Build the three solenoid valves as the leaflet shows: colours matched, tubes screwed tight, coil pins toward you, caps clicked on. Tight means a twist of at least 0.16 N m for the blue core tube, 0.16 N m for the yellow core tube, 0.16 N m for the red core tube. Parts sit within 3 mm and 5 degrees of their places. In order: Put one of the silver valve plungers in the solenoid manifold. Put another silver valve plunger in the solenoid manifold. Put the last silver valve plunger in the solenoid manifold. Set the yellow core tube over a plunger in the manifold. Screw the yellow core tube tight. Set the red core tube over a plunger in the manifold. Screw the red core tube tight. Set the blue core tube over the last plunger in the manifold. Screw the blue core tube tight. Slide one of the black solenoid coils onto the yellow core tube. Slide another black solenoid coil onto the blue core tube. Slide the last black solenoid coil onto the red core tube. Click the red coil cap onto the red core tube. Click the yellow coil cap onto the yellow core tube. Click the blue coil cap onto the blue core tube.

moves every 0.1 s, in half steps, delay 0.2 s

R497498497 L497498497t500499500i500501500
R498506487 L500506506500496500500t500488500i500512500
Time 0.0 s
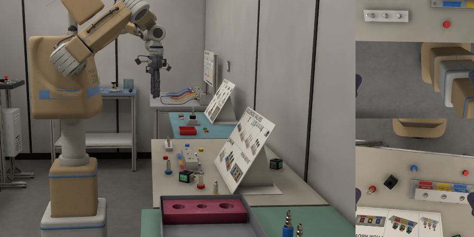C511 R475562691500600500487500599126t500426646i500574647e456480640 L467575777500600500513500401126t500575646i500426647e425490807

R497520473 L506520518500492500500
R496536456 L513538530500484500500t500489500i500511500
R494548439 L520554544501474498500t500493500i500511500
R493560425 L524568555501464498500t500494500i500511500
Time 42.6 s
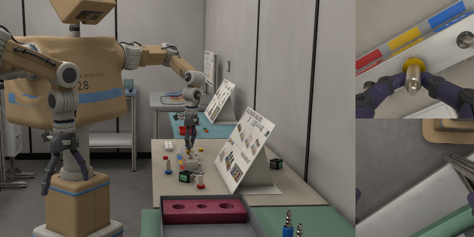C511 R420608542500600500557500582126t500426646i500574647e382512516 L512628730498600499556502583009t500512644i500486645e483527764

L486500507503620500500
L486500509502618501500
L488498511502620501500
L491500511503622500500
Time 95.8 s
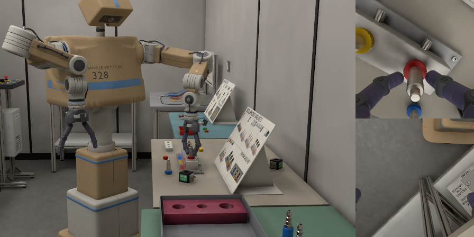C511 R406608639500600500571500570126t500426646i500574647e364512621 L512631710500600499576500435026t500521646i500479647e525538756

L499500504500434500500
hold
hold
hold
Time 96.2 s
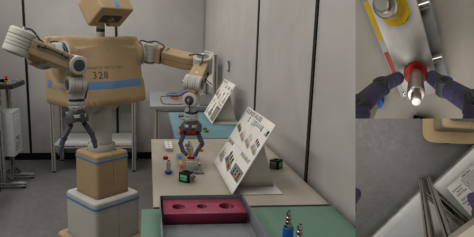C511 R406608639500600500571500570126t500426646i500574647e364512621 L512631710500600500599500487026t500521646i500479647e525538756

L500498500t500495500i500506500
L500500500
L500500500502500501500t500495500i500506500
L500498503t500495500i500507499
Lt500500499i500507499
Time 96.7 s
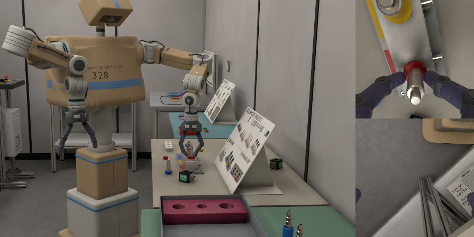C511 R406608639500600500571500570126t500426646i500574647e364512621 L512631710500600500599500487018t500517646i500483647e524538756

Lt500498499i500503498
L500504503t500486494i500521490
L500510503498506499500t500474487i500537478
L500512503498542499500t500467480i500547467
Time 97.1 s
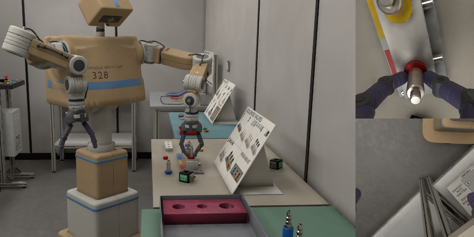C511 R406608639500600500571500570126t500426646i500574647e364512621 L512631709499600500599501487016t500516646i500484647e524538756

L502516504500582500500
L502516504500602500500e495486488
L500516503498606499500t500468481
L500516503497608497500
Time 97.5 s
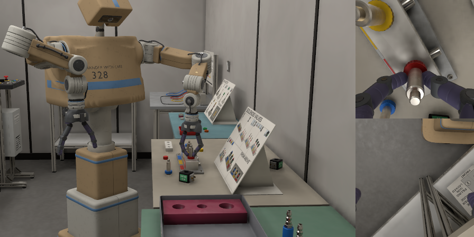C511 R406608639500600500571500570126t500426646i500574647e364512621 L512632710499600501583501444015t500515645i500484647e524536755

L500516503497610497500
L502516501497610497500
L502516501498610499500
L502516501497608500500
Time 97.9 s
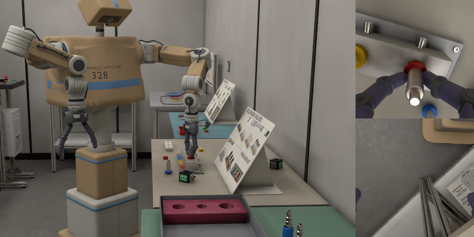C511 R406608639500600500571500570126t500426646i500574647e364512621 L512632710499600501520501402015t500515645i500483647e523531752

L502516501494606500500
L502514501494610500500
L501514498496606502500
L501514498496584502500e498502493
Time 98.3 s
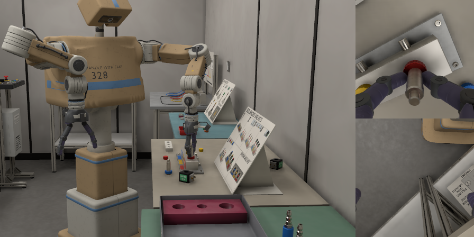C511 R406608639500600500571500570126t500426646i500574647e364512621 L512632710500600501447501415015t500515645i500483647e522527750

L500514497496560502500e503518503
L501514496496548502500e503520508
L502514494496544502500
L501514493496530502500
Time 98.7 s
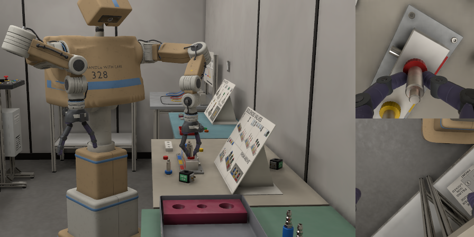C511 R406608639500600500571500570126t500426646i500574647e364512621 L512632711500600502414501448014t500514645i500484646e522527750

L502514491
hold
hold
L501508493t500472484i500542473
L501500493t500488494i500523489
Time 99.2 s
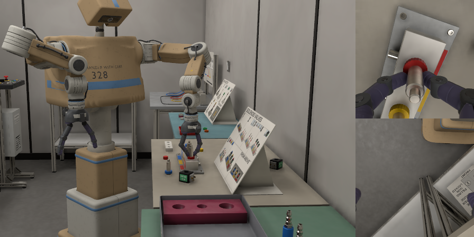C511 R406608639500600500571500570126t500426646i500574647e364512621 L512632711500600502409501458013t500515645i500484646e522527750

L501496493t500507500i500497499
L501488493t500515501i500487500
L498472496t500516501i500484500
L497454503497498500500t500511501i500487501
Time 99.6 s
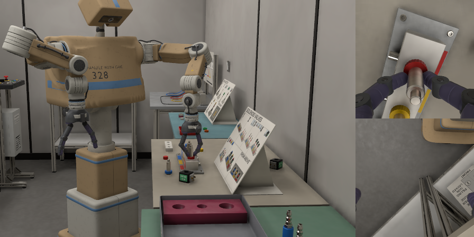C511 R407609639500600500571500570126t500426646i500574647e364512621 L513631710500600501409500459022t500521645i500482645e522526750

L497436503498476499500t500503500i500495500
L496428502500452500500t500499500
L490436496502426501500i500501500
L478452489502408501500
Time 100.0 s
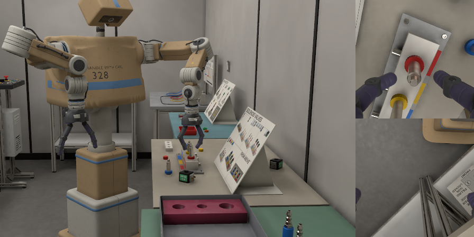C511 R406608639500600500571500570126t500426646i500574647e364512621 L512619709500600500417500445043t500531646i500470646e524519753

L459472477500398500500
L442488466500398500500
L427502455500398500500
L420512452500398500500e449516434
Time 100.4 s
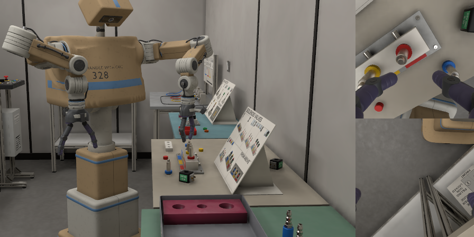C511 R406608639500600500571500570126t500426646i500574647e364512621 L505613704500600500472500404042t500530646i500471646e521519750

L428524458500400500500e446518440
L445530468500402500500e460538455
L468536482500414500500e471538472
L487532494499432502500e485522484
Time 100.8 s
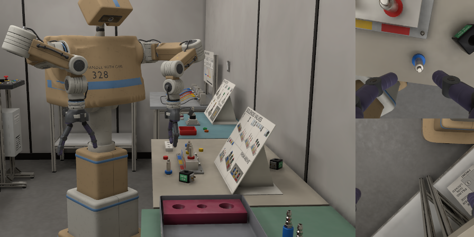C511 R406609639500600500571500570126t500426646i500574647e364512621 L491618695500600501543500410042t500530646i500471646e512525738

L496522502499460502500
hold
hold
hold
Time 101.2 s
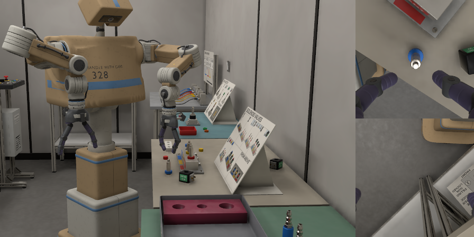C511 R406608639500600500571500570126t500426646i500574647e364512621 L489623694499600500569501428042t500530646i500471646e510528736

L499506502t500495500i500504500
L500518500
L500528500498500499500i500504500
L499530502t500494499i500510498
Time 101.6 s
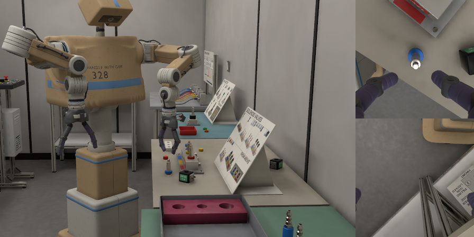C511 R406608639500600500571500570126t500426646i500574647e364512621 L489625693499600500569501428036t500526646i500474646e509529736

L499532502t500499500i500500501
L499532502t500493498i500509498
L500536503t500502501i500497501
L499538504
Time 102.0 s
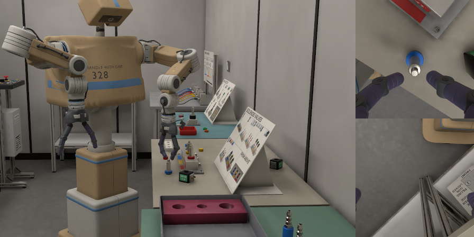C511 R406608639500600500571500570126t500426646i500574647e364512621 L489632693500600500569500428026t500522645i500479646e508534735

L499534504
L500526503t500502500
L500514503
hold
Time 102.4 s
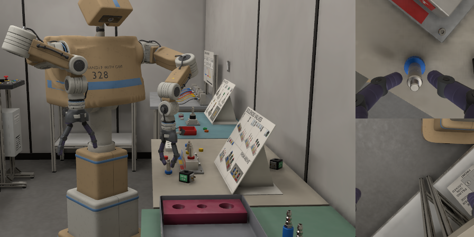C511 R406608639500600500571500570126t500426646i500574647e364512621 L488639693500600500569500428031t500524646i500477646e506539734

hold
hold
Lt500495500i500505500
hold
L502498504t500495500
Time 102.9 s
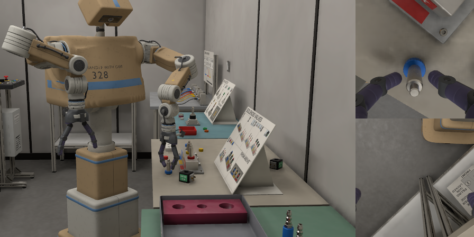C511 R406608639500600500571500570126t500426646i500574647e364512621 L488640693500600500569500428030t500524646i500477646e506540735

Lt500495500i500505500
Lt500495500i500505500
Lt500495500
Lt500495500i500502500
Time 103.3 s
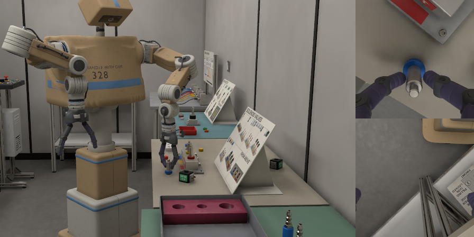C511 R406608639500600500571500570126t500426646i500574647e364512621 L489640693500600500569500428017t500517646i500483647e506540735

L500494503501496498500t500496499i500507498
L499476504500478500500t500489495i500519492
L497454503500454500500t500482491i500529485
L500430503500430500500t500480489i500531483
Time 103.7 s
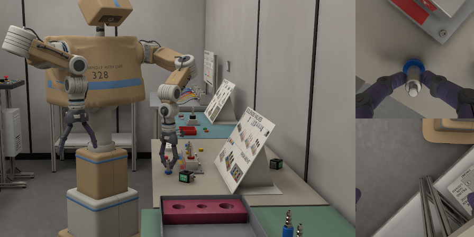C511 R406609639500600500571500570126t500426646i500574647e364512621 L489638693500600500574500432013t500514646i500485647e506539735

L499414504500414500500t500479490e514454505
L502410510500408500500t500480490e515432507
L506414521502406501500e518420510
L514420544502404501500e526418528
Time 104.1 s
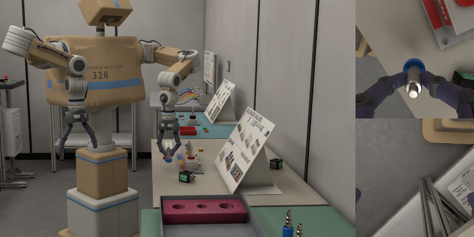C511 R406609639500600500571500570126t500426646i500574647e364512621 L489622693501600499598499483011t500513645i500486646e510530737

L524430566502406501500e540430548
L531446583502406501500e548450563
L533456590502404501500e547458570
L538474602502404501500e550468583
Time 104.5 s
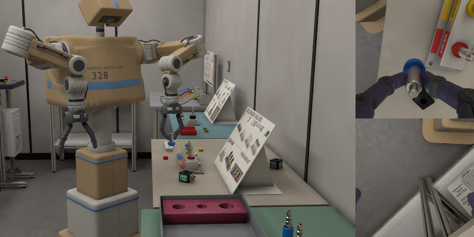C511 R406608639500600500571500570126t500426646i500574647e364512621 L493608705501600499587500549011t500513645i500486646e518515746

L540490612502404501500e550490591
L544498620502404501500e551504606
L542500619502406501500e545508613
L540504609502406501500e532512607
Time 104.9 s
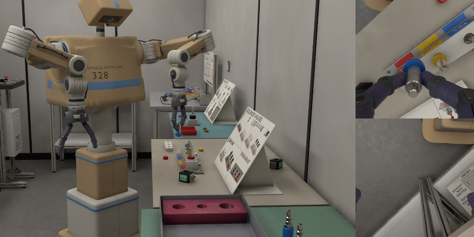C511 R406608639500600500571500570126t500426646i500574647e364512621 L501605727501600500536500593011t500513645i500486646e529512766

L534512595502408501500e522518599
L526526573500418500500e514528576
L516540548500438500500e507532543
L507542525501466498500
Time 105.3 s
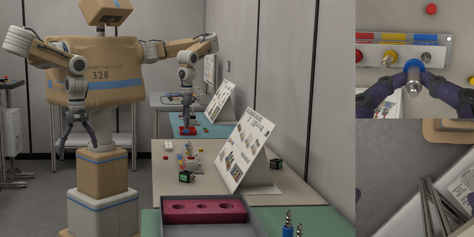C511 R406608639500600500571500570126t500426646i500574647e364512621 L509608747500600499472501596011t500513645i500486646e534516787

L501538511501488498500
L497522503500498500500
hold
hold
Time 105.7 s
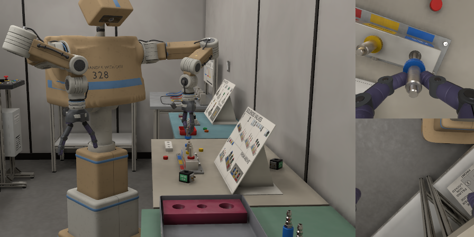C511 R406608639500600500571500570126t500426646i500574647e364512621 L510616750500600500457500590011t500513645i500486646e534521789

hold
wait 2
L498498499
hold
L497496500
